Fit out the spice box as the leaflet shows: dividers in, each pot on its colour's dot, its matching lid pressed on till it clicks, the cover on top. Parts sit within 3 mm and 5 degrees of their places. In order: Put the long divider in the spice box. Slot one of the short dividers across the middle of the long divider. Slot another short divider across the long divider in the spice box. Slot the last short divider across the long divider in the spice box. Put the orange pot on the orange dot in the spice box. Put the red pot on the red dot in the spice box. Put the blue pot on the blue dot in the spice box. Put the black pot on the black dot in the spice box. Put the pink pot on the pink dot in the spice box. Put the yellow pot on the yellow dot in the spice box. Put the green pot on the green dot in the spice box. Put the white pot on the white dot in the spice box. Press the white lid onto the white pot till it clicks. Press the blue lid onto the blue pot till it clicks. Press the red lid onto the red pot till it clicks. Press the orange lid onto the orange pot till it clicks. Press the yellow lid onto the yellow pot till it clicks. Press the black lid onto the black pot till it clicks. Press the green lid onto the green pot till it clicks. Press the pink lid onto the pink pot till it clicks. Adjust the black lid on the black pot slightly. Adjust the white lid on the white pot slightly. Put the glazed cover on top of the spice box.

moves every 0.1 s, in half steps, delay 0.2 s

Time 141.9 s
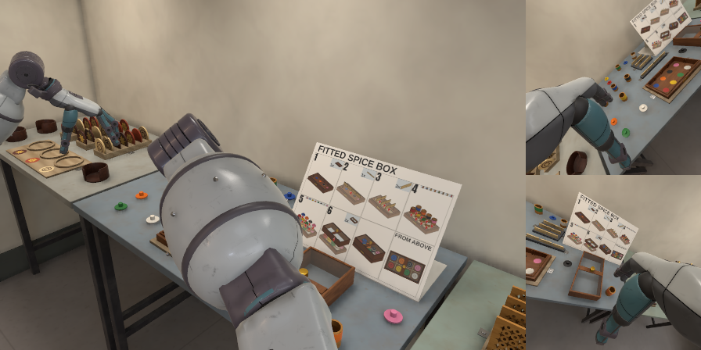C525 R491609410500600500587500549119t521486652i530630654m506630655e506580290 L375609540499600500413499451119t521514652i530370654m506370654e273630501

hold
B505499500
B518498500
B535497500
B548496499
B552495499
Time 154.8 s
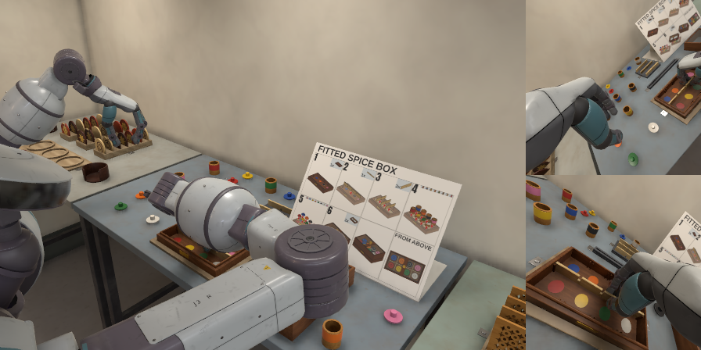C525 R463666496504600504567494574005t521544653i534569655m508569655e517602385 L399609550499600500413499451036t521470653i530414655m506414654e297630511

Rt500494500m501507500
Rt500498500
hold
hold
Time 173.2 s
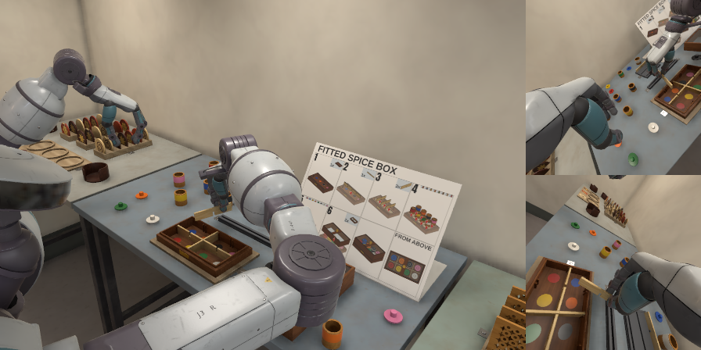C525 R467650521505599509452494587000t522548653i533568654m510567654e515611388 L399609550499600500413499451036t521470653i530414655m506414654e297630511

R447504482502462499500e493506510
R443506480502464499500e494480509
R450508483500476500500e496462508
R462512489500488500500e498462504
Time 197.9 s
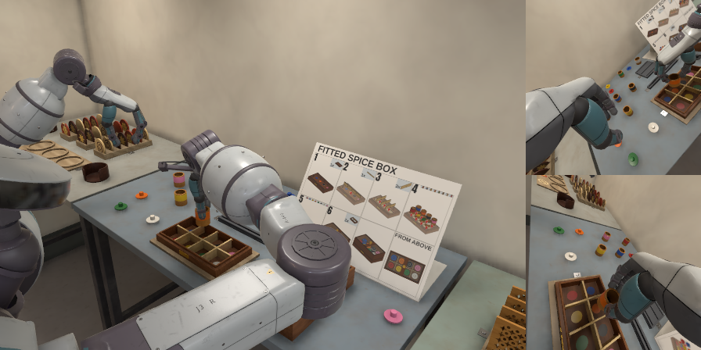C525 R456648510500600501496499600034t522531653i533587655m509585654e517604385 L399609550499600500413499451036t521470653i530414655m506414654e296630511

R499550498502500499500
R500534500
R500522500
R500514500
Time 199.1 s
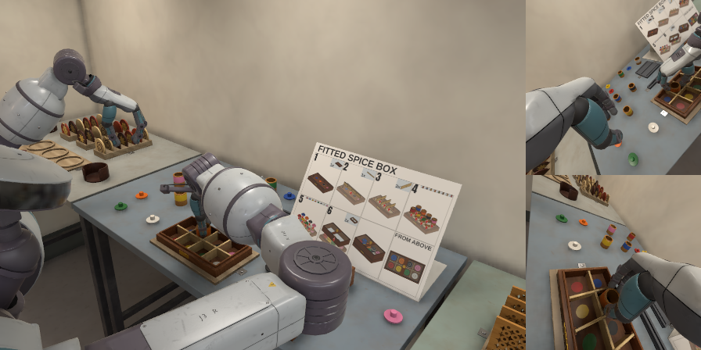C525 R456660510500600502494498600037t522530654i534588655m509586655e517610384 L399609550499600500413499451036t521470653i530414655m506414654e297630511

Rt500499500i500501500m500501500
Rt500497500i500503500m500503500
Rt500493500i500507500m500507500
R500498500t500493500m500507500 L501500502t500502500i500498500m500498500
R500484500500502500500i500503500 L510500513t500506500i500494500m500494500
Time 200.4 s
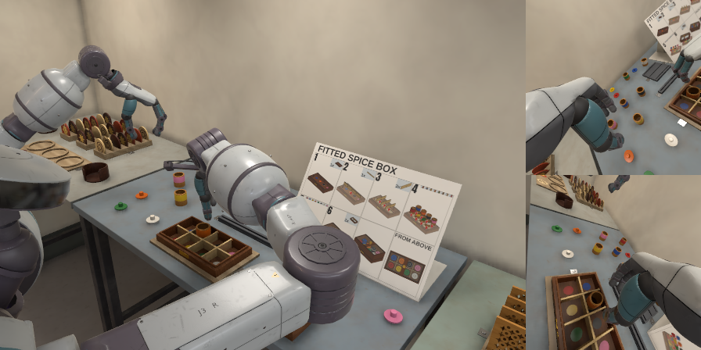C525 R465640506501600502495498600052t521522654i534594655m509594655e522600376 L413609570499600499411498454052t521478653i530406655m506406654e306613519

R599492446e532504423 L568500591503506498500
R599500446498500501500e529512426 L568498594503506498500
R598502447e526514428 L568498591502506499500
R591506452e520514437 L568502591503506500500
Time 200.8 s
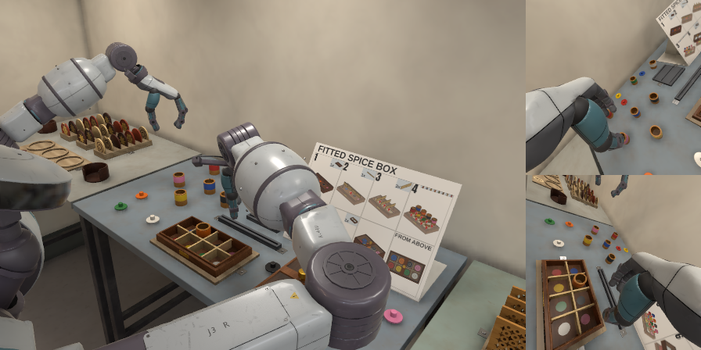C525 R484636495501600501495499600052t521522654i534594655m509594655e528600360 L427609588499600499409499458052t521478653i530406655m506406654e319597524

R582506456498500501500 L568506591504506499500
R562508469 L567516590503506498500e603456518
R542512479 L563532588502506499500
R518510491 L558556581502506499500
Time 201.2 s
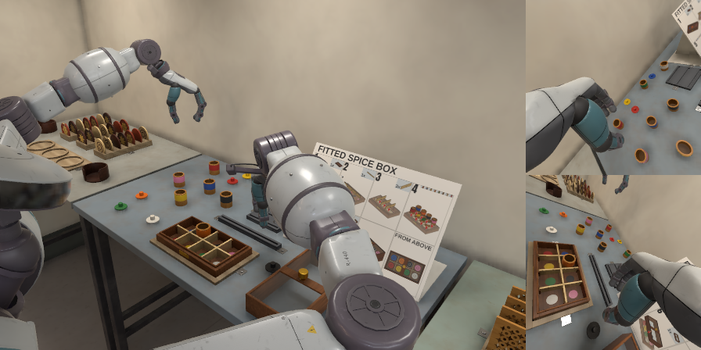C525 R502637485500600501495499600052t521522654i534594655m509594655e532604349 L441609606499600499407499462052t521478653i530406655m506406654e339584528

L551572572503506498500
L539588556504506499500
L531598544503506500500
L524606532502504499500
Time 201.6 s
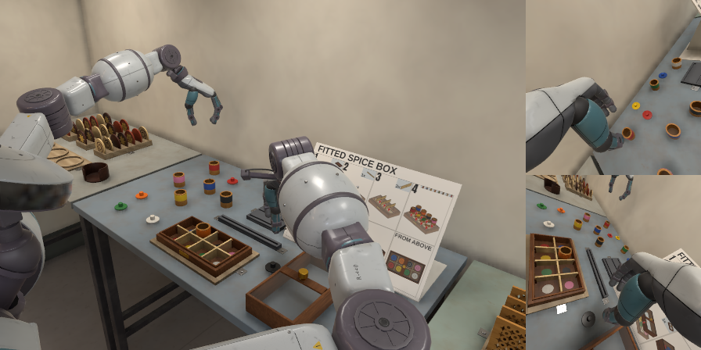C525 R506639483500600501495499600052t521522654i534594655m509594655e532605347 L452621622500600499406499467052t521478653i530406655m506406654e359584531

L517610522502504499500
L510604513502504499500
L506594508
L502570503
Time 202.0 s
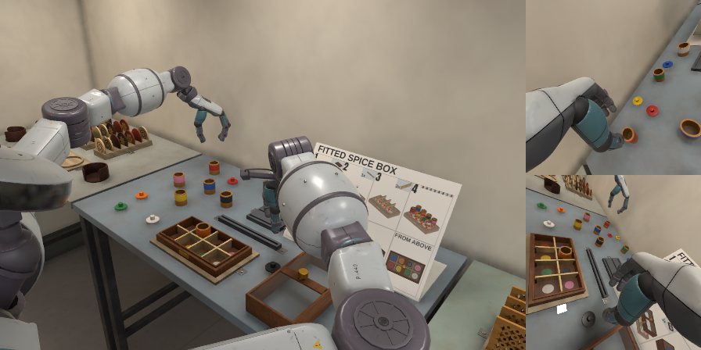C525 R506639483500600500495500600052t521522654i534594655m509594655e532605347 L457643628499600499405499470052t521478653i530406655m506406654e367593532

L501548502
L500524500
hold
hold
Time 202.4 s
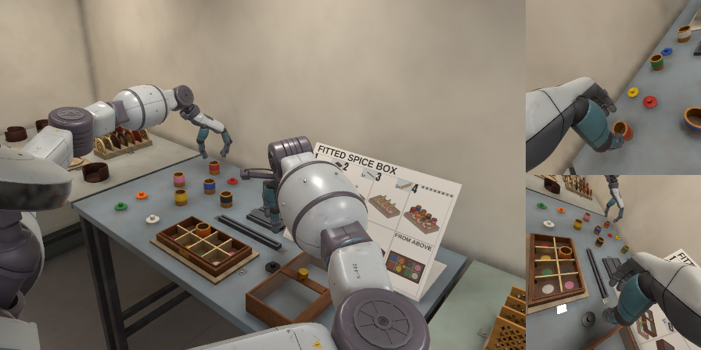C525 R506638484500600500495500600052t521522654i534594655m509594655e532605347 L457656628500600499404500471052t521478653i530406655m506406654e367597533

hold
L497516500t500496500i500504500m500503500
L497530500t500494500i500505500m500505500
L497536500501502502500i500505500
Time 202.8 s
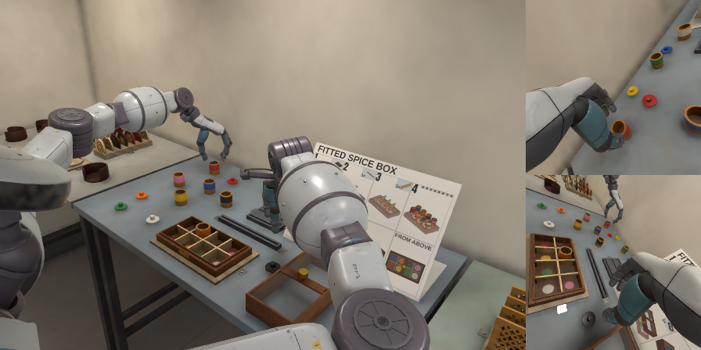C525 R506638483500600501495499600052t521522654i534594655m509594655e532605347 L457657628500600500404500471051t521478653i530407655m506406654e366597533

L500528500t500496500i500505500m500505500
L500516500500500500500t500497500i500505500m500505500
Lt500497500i500505500m500505500
Lt500497500i500506500m500505500
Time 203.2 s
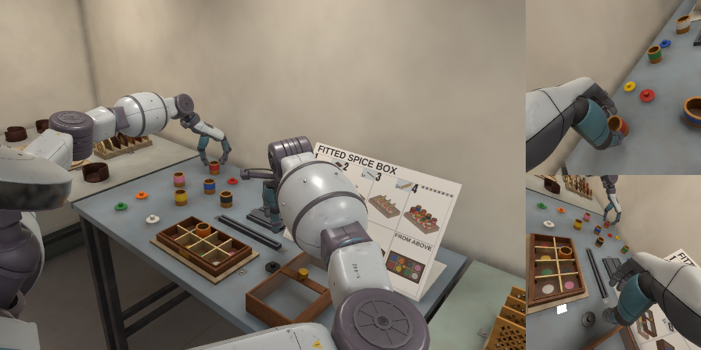C525 R506638484500600500495500600052t521522654i534594655m509594655e532605347 L457663628499600500404499471038t522472653i530413655m506413654e366600533

Lt500501500i500501500m499500500
Lt500497499i500502499m500500499
Lt500492499i500503499m500501500
Lt501490498i500505498m500502499
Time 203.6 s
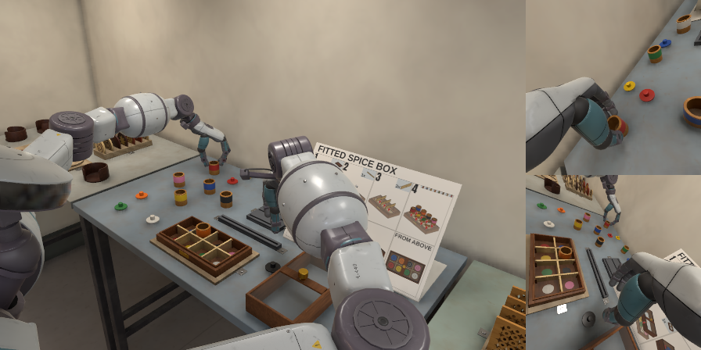C525 R506638483500600501495499600052t521522654i534594655m509594655e532605347 L457663628499600500404499471037t521472653i530416655m505415654e366600533

hold
L500498500t501491499i500507499m500504499
L502484499
L499466496
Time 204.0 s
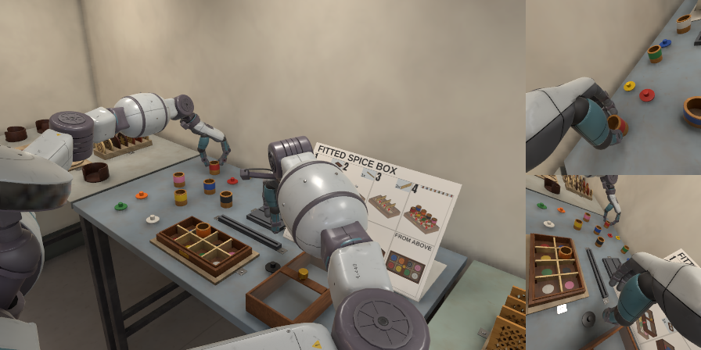C525 R506638483500600500495499600052t521522654i534594655m509594655e532605347 L457663628499600500404499471034t521470653i530416654m505415654e366600533

L497442482t501491498
L492428463500502500500
L489428436500504500500
L485440414500506500500
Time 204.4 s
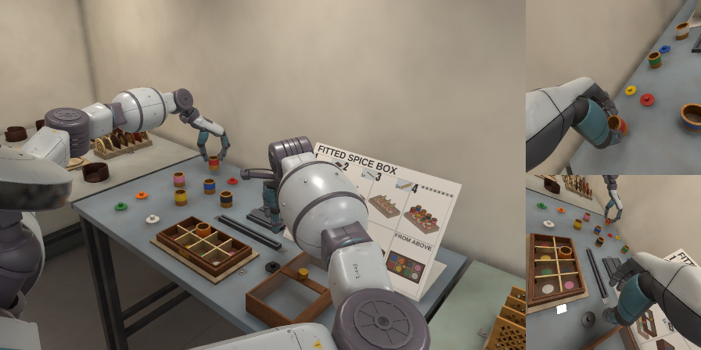C525 R506639484500600500495500600052t521522654i534594655m509594655e532605347 L456653625499600500404499471034t521470653i530417655m505415654e361595532

L483460398500508500500
R500500500 L483476390499508498500
L482490386497508500500
L482496386497508500500
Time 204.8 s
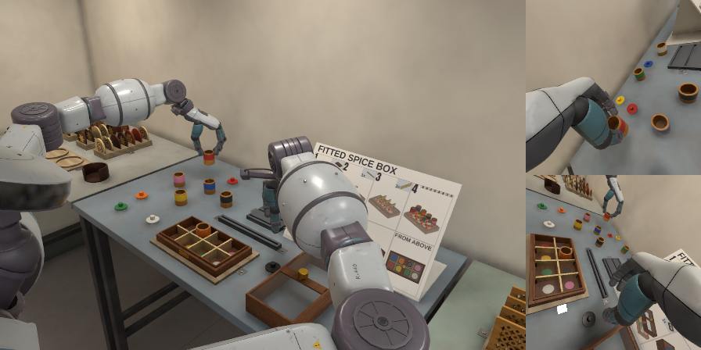C525 R506638483500600501495499600052t521522654i534594655m509594655e532605347 L453643605500600501403500476034t521470653i530417655m505415654e340593530

L482500386498508501500
L481502384497508500500
L482502386497510500500
L482502386497510500500
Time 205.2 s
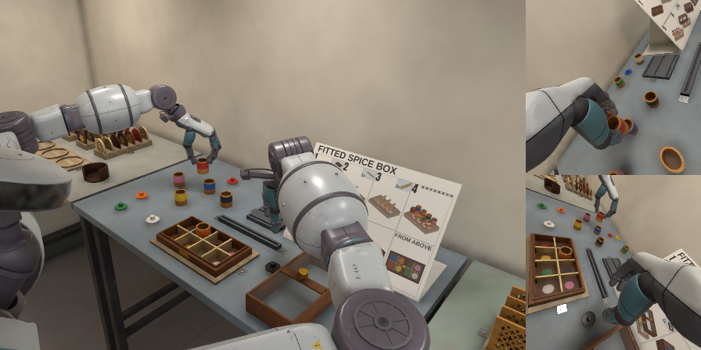C525 R506638483500600501495499600052t521522654i534594655m509594655e532605347 L449643582500600502402500481034t521470653i530417655m505415654e324599526

L482500386498508501500
L482500386498508501500
L482502386497508502500
L482502386496508501500
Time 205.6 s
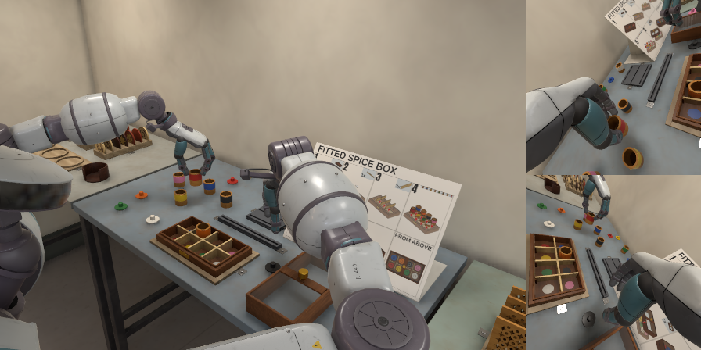C525 R506638483500600500495499600052t521522654i534594655m509594655e532605347 L446642559500600502401500486034t521470653i530417655m505415654e313607522

L480502387497508500500e465528484
L480502387497510500500e465524484
L481504384498510501500e474518485
L482506386498508501500e478516487
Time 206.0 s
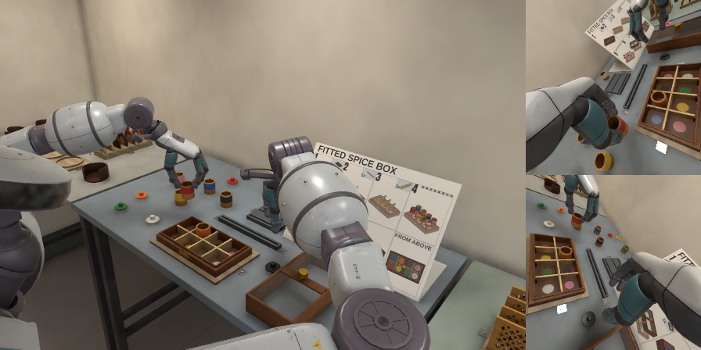C525 R506638483500600501495499600052t521522654i534594655m509594655e532604347 L442642536501600502400501492034t521470653i530417655m505415654e306613519

L484508395e480514487
L485514406497504500500e483516488
L488518431
L493518458
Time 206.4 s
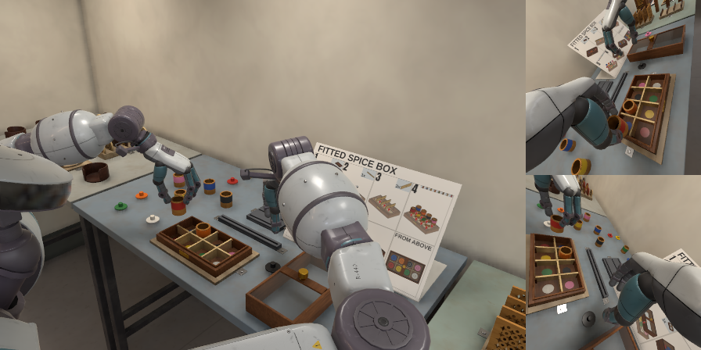C525 R506638483500600500495500600052t521522654i534594655m509594655e532605347 L438644514501600502400501496034t521470653i530417655m505415654e301617516

L497514480
hold
L500500500498500501500
hold
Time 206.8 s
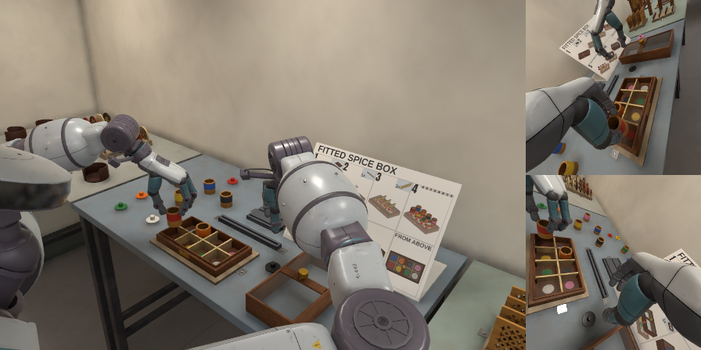C525 R506639483500600500495500600052t521522654i534594655m509594655e532605347 L437647508501600501400501496034t521470653i530417655m506415654e300618515

L500502500
L500514500
L500530500
L500546500
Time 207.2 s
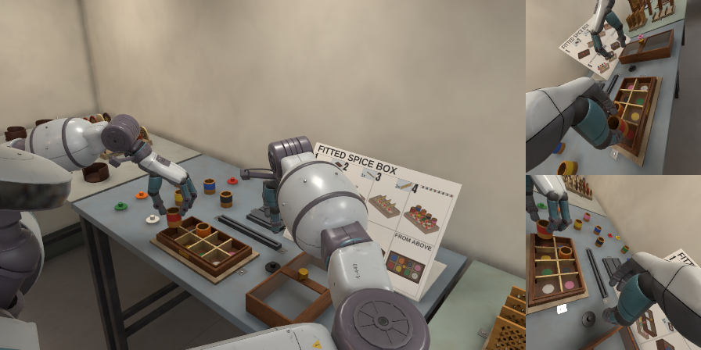C525 R506638483500600501495499600052t521522654i534594655m509594655e532605347 L437648508500600501400500496034t521470653i530417655m506415654e300618515

L498556501500500503500
L498550501
L501536502
L501522502
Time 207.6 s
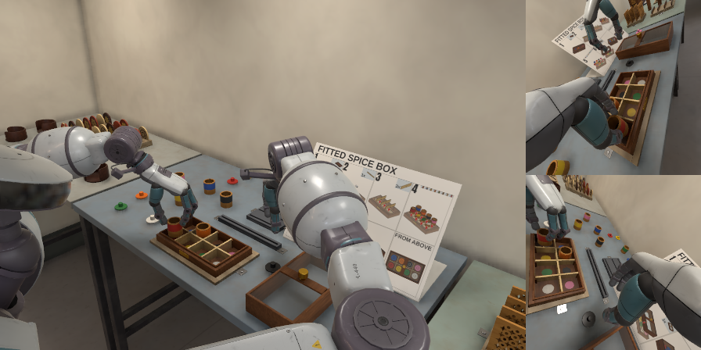C525 R506638483500600500495499600052t521522654i534594655m509594655e532605347 L437657509499600500400499496034t521470653i530417655m506415654e299620514

L500514500
hold
hold
hold
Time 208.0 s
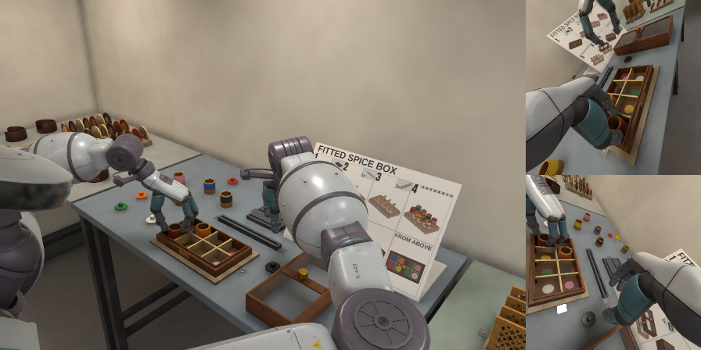C525 R506638483500600501495499600052t521522654i534594655m509594655e532605347 L437661509499600500400499496034t521470653i530417655m506415654e299620514

L500500500500498500500t502493499i500505499m500503499
Lt501498500i500502500m500501500
L500500500500498500500t500501500i500499500m500499500
hold
Lt499501500i500499500m500499500
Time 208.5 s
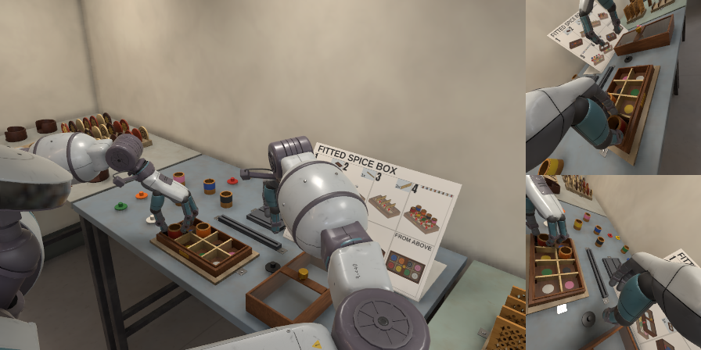C525 R506638483500600501495499600052t521522654i534594655m509594655e532605347 L437661509499600500400499495036t522472653i530416655m505415655e298620514

Li500499500m500499500
Lt500503500i500497500m500497500
Lt500507500i500492500m500493500
L500492500i500491500m500492500
L500478500500502500500t500504500
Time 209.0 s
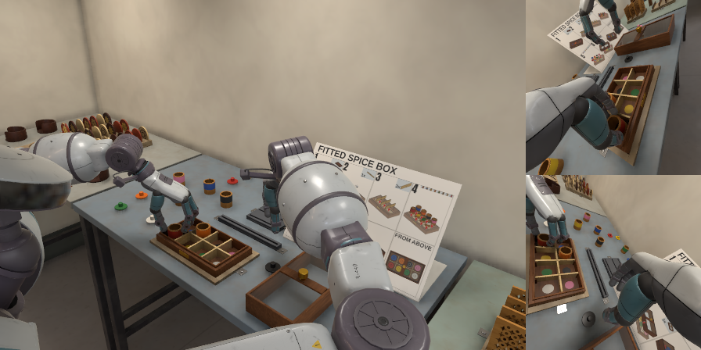C525 R506638483500600500495499600052t521522654i534594655m509594655e532605347 L437661509499600500400499495040t521474653i530413655m505413654e298620514

L502462513t500501500i500498500
L508452534500498500500
L516456561500490500500
L521470584500480500500
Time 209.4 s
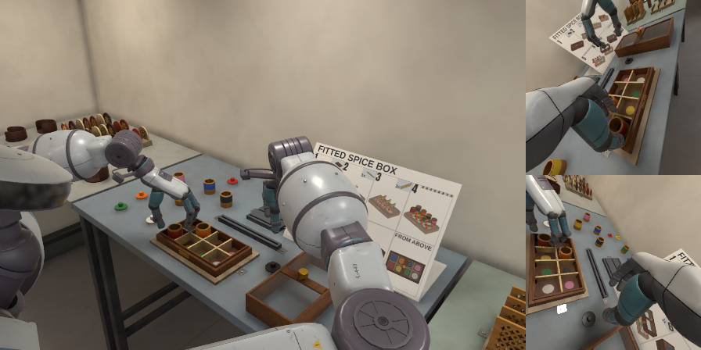C525 R506638483500600501495499600052t521522654i534594655m509594655e532605347 L437655510499600501400499496053t521479653i530406655m505406655e300619515

L526482601500472500500
L525490606500468500500
L525496606500466500500
L525500606502464499500
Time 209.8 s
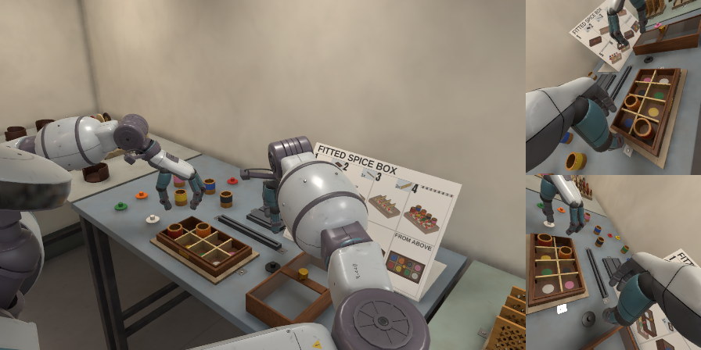C525 R506638483500600500495499600052t521522654i534594655m509594655e532605347 L442650528499600500402499481053t521479653i530406655m505405655e305614518

L526500605502464499500
L524500605502466499500
L525502606503466500500
L525502606503464500500
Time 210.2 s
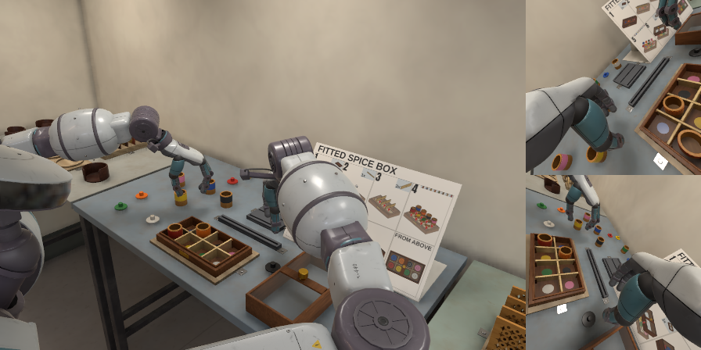C525 R506638483500600500495499600052t521522654i534594655m509594655e532604347 L447649549499600499409499458053t521479653i530406655m505405655e312609522

L526506605503464500500
L526508605502466499500e550472520
L523516598502470499500
L519524588503478500500
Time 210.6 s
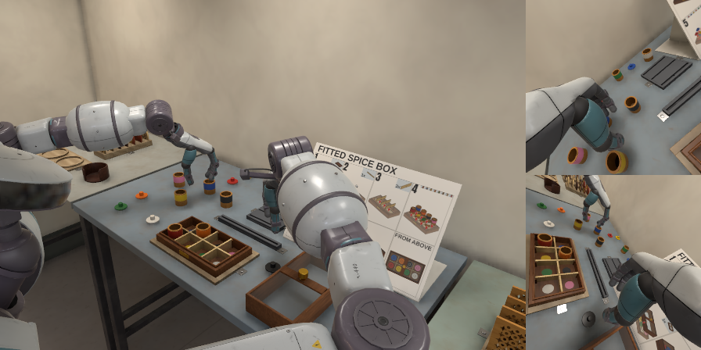C525 R506638483500600500495500600052t521522654i534594655m509594655e532604347 L452650570499600499422498438053t521479653i530406655m505405655e322601526

L515526566504486499500
L510530537
L504526515
hold
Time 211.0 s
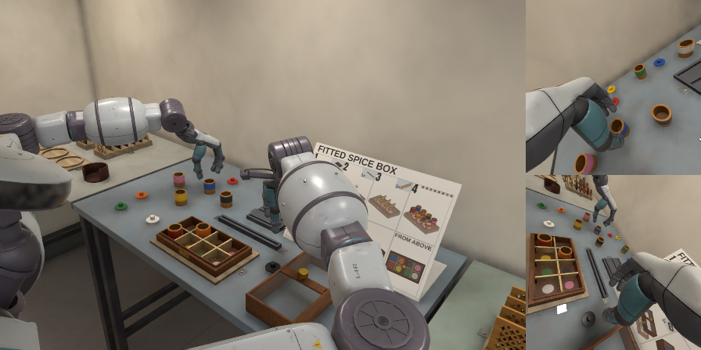C525 R506639483500600500495500600052t521522654i534594655m509594655e532604347 L456654586499600499431499427053t521479653i530406655m505405655e330598528

hold
hold
L500504500t500499500i500502500
L500514500t500495500i500505500m500504500
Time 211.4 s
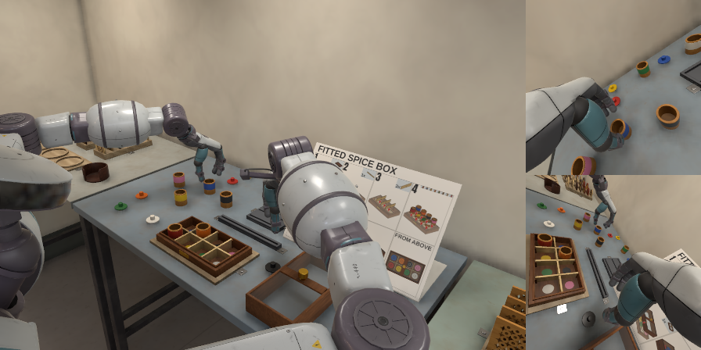C525 R506638483500600501495499600052t521522654i534594655m509594655e532605347 L456657587499600500431499427053t521479653i530406655m505405655e330599528

L499526498t500494500i500507500m500505500
L499530498t500495500i500507500m500505500
L500526500t500496500i500507500m500505500
L500516500t500496500i500507500m500505500
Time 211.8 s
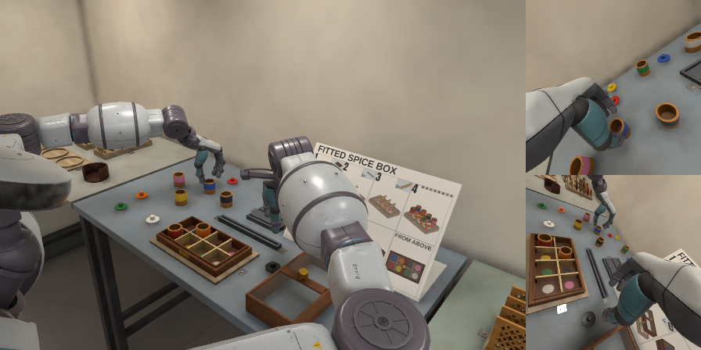C525 R506638483500600501495499600052t521522654i534594655m509594655e532605347 L456660587499600500431499427043t521474653i530412655m505409655e330599528

Lt500496500i500507500m500505500
Lt500501500i500501499m500505500
Lm500505500
Lt500498500i500504499m501500500
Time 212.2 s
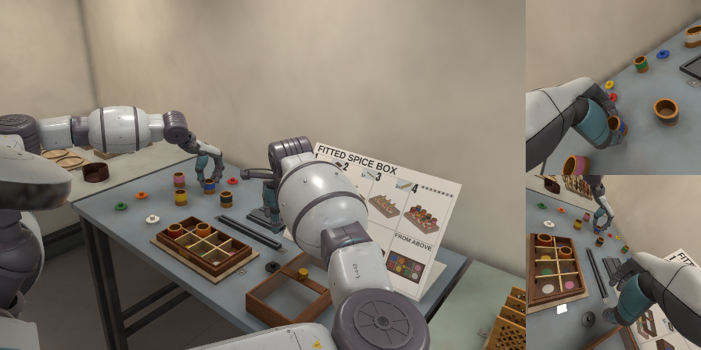C525 R506638483500600501495499600052t521522654i534594655m509594655e532605347 L456663587500600500431500427035t521472654i530418656m505415655e330600528

Lt501492499i500507500m500500499
Lt501489498i500508499
Lm500502499
L500498500
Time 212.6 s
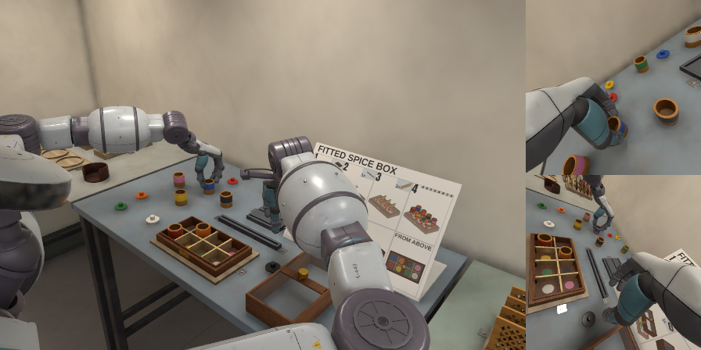C525 R506638483500600501495499600052t521522654i534594655m509594655e532605347 L456663587500600500431500427035t521473654i530419655m506416654e330600528

L500486500i499507498
L500470497500498500500
L499448486500494500500
L497434470500488500500
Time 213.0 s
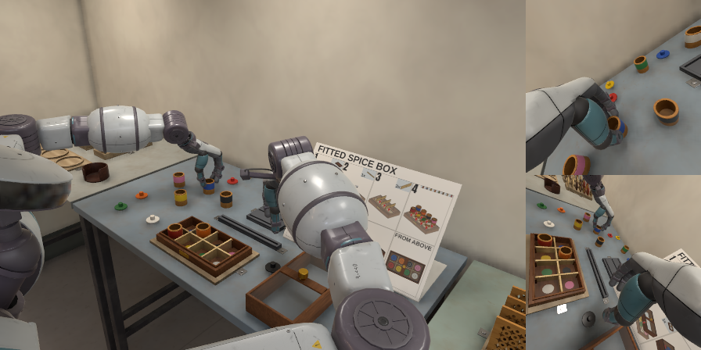C525 R506639483500600500495500600052t521522654i534594655m509594655e532605347 L456661587500600500431500427034t521472653i530419655m506416654e329599528

L494434445500478500500
L491444422500468503500
L489462406500464503500t501489498i500508498m500502500
L490476400501462502500i500509498m500503500e497498500
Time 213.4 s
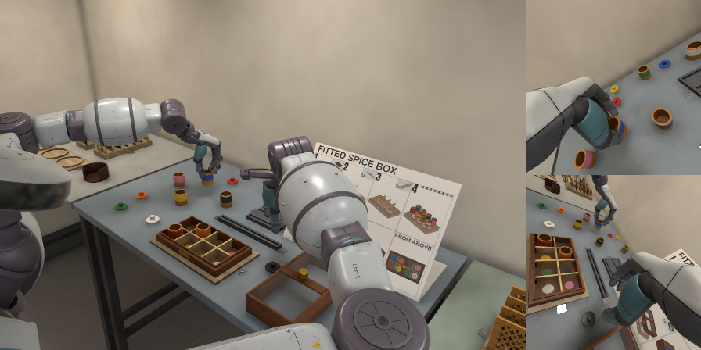C525 R506638483500600500495500600052t521522654i534594655m509594655e532605347 L455649579500600500440500420034t521472653i530419655m506416654e327598527

L489490396500462500500e503498500
L491496394498462501500e515490504
L491500394500464503500e525486506
L489502396500464503500e535478506
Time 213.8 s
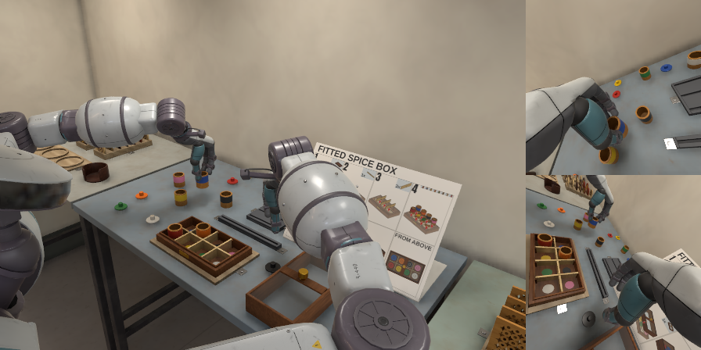C525 R506638483500600500495500600052t521522654i534594655m509594655e532605347 L453644559500600501463501407033t521472653i530419655m506417655e327597527

L488504394498462501500e540474507
L489504396498462501500
L491508402498468504500
L492508413498476504500
